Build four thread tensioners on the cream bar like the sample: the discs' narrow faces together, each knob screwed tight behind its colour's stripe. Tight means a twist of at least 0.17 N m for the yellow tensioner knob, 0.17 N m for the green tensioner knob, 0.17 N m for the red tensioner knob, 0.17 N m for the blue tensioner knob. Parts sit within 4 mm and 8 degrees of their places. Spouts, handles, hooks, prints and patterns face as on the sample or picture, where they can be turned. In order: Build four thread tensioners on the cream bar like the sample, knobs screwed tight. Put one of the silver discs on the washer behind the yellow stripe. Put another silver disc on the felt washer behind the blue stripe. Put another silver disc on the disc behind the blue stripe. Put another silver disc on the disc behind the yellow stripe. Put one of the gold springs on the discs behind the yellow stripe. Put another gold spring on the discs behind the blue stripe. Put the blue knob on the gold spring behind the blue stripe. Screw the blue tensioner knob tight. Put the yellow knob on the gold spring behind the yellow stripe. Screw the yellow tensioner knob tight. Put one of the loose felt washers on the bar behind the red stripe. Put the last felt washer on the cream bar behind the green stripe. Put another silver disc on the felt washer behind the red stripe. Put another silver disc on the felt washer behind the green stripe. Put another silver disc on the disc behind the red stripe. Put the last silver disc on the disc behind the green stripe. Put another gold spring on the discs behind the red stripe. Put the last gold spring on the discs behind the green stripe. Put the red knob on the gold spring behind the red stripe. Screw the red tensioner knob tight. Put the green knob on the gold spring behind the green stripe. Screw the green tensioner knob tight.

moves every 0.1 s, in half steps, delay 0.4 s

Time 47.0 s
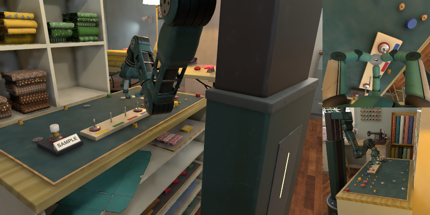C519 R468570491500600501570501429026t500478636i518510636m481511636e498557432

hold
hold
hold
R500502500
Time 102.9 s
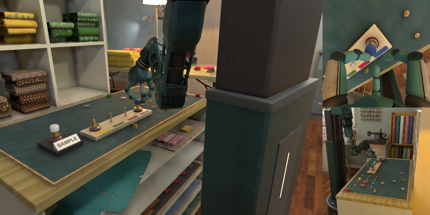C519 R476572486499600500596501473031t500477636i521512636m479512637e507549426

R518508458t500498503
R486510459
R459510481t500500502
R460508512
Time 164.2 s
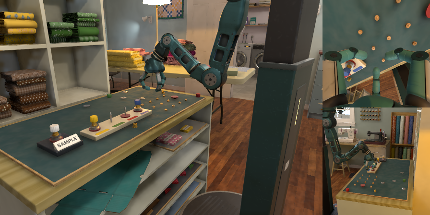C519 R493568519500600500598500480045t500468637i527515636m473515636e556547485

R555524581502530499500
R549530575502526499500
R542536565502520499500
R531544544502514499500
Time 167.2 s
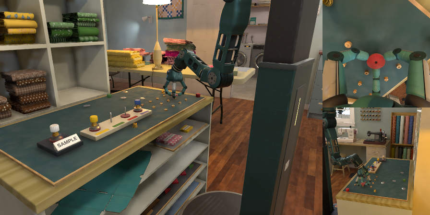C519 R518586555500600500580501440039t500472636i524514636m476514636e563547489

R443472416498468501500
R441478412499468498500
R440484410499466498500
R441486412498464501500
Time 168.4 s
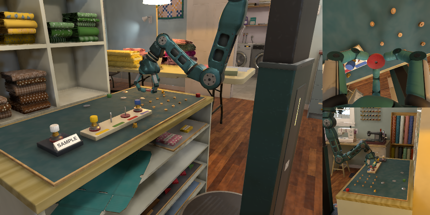C519 R485568507500600501600500500039t500472636i524514636m476514636e553546483

R440498410498474501500
R440500410498476501500
R440506415498478501500
R445510419498480501500
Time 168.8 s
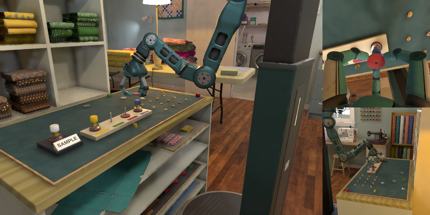C519 R471567487500600501597499523039t500472636i524514636m476514636e544544480

R454518432498484501500
R466526451498490501500
R483530473498494501500
R495526492
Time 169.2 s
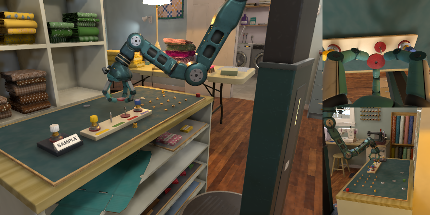C519 R458568467500600501591499541039t500472636i524514636m476514636e532540475

R501516502
hold
hold
hold
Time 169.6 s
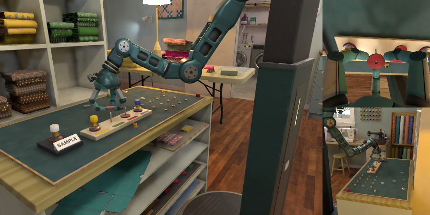C519 R450572456501600500587499548039t500472636i524514636m476514636e527536471

hold
hold
R500504500
R500510500
R500510500
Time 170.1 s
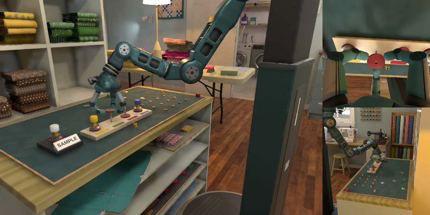C519 R450575456500600500587500549039t500472636i524514636m476514636e528537471

R500508500
hold
hold
hold
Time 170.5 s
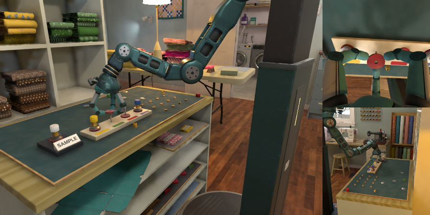C519 R450576456500600500587500549039t500472636i524514636m476514636e528537471

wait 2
R500506500
R500514500
R500522500
R500526500
R500528500
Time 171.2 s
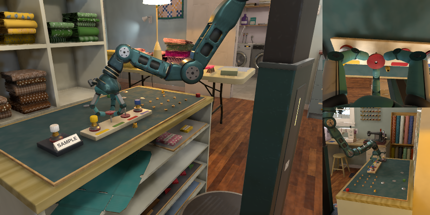C519 R450577456500600500587500549039t500472636i524514636m476514636e528537471

R500524500
R500516500t500499500
Rt500498500i502501500m498501500
R500502500t500497500i503502500m497502500
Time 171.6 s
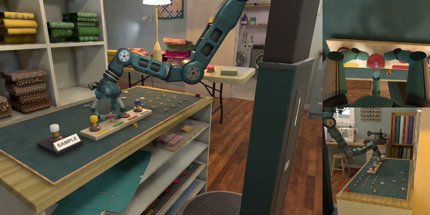C519 R450581456500600500587500549039t500472636i524514636m476514636e529538471

hold
hold
hold
R501484502
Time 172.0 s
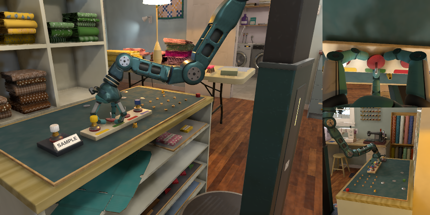C519 R450585456500600500587500549039t500472636i524514636m476514636e530538471

R503468508500502500500
R506456532500508500500
R511450557500514500500t500501500i498499500m502499500
R517456577500518500500t500503500i496498500m503498500
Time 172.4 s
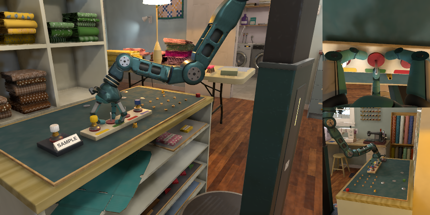C519 R450585456500600500587500549045t500469636i527516636m473515636e530538471

R520468594502522499500
R523480602502524499500i500500501m500500501
R521486603500526500500t500501500i501500500m499500500
R521490603500526500500i499500500m501500500
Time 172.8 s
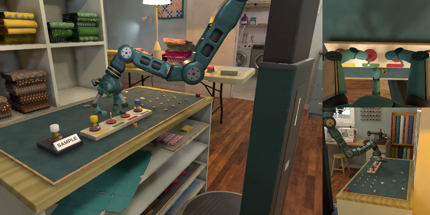C519 R451577462500600500590500544045t500469636i527515636m473515636e530538473

R521494603502526499500
R523496605502526499500
R523498605502528499500
R521500603502528499500
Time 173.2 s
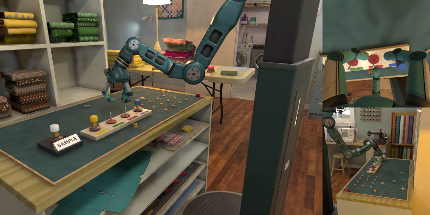C519 R456571484499600499596501527040t500472636i525514636m475514636e533540481

R521504603500526500500
R521506603500524500500
R521510603502524499500
R521516603502524499500
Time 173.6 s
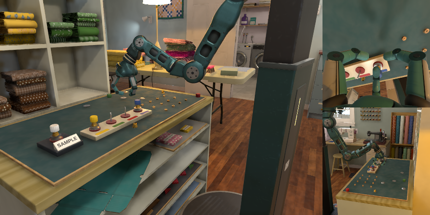C519 R461570507500600500600500507038t500472636i523513636m476514636e535540488

R520520601503524501500
R519530595503522501500
R519540585500520500500
R514548562500514500500
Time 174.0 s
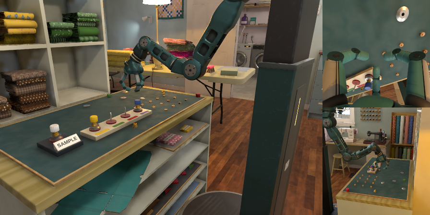C519 R466572530500600499599500487038t500472636i523513636m476514636e536538496

R508550538503508501500
R504542517
R502530503
R500516500
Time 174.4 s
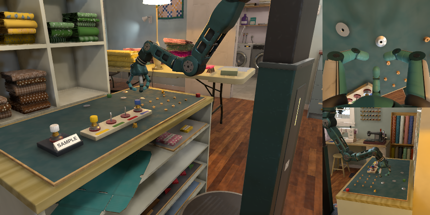C519 R470578551500600499596500471038t500472636i523513636m476514636e536536504

hold
hold
hold
hold
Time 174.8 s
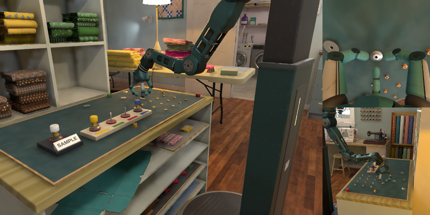C519 R472587556500600500594500467038t500472636i523513636m476514636e537536506

R501510497
R501518497t500503500i498499500m502499500
R500516500t500505500i496498500m504498500
R500510500
Rt500504500i496498500m504498500
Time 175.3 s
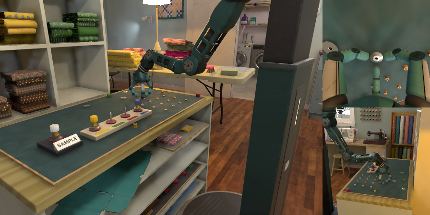C519 R472588556500600500595500467038t500472636i523513636m476514636e537536506

Ri496498500m504498500
Rt500503500i496498500
Rt500503500i499499500m501499500
Rt500500499i498499499m502499499
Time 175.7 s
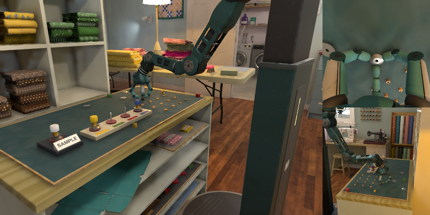C519 R471591556500600501595501467031t500476636i521512636m479512636e537536505

Rt500502498i495497497m505497497
R502504499t500504497i493496496m507496496
R502492499i493496496
R501478497
R498456489
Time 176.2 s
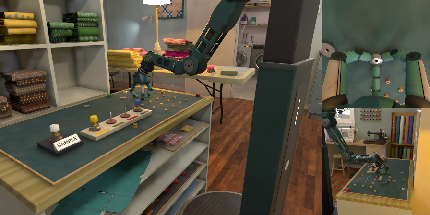C519 R472590556500600501595501467027t500478636i519511636m481511636e537536505

R497442478500496500500
R495440456500490500500
R492444433499486498500
R490454416499482498500
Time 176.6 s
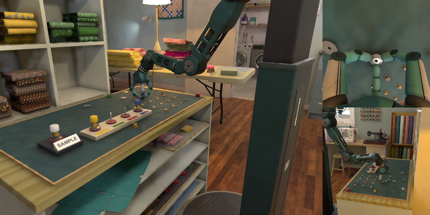C519 R472588555500600500595500467027t500478636i519511636m481511636e537536505

R488466405500480500500
R487480399499478498500
R487486399497476499500
R487492399498476501500
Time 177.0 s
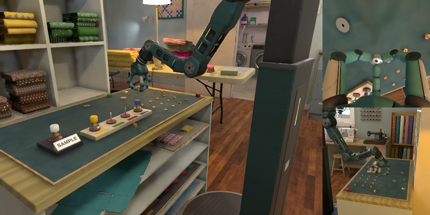C519 R471576546500600501596500474027t500478636i519511636m481511636e537537502

R488496398500474500500
R487498396499474498500
R488500398497474499500
R487500399498472501500
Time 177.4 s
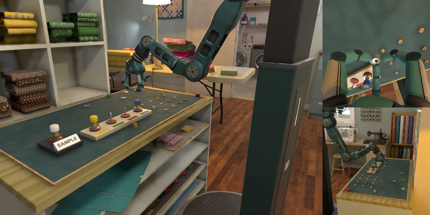C519 R467570522500600501600500492027t500478636i519511636m481511636e538540493

R487500399498472501500
R487502403499474498500
R490502411499476498500
R491504427498480501500
